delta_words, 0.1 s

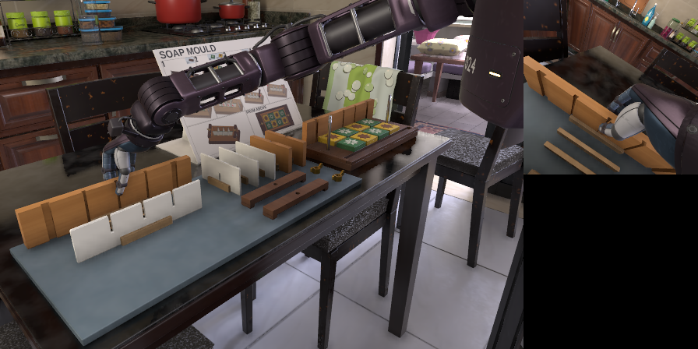R -275 337 681, -17 97 -19, -75 0 66, 11, tips 13 26 105, 18 49 106, 4 49 106, -11 48 103, -23 47 92. Base. Camera 1166, 0 42 91, 100 1 0

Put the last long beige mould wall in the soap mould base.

R right 2 up 24 near 1 tipaway 0 close 11t501512496i500494498m500496499r500498499l501498499 B500500500
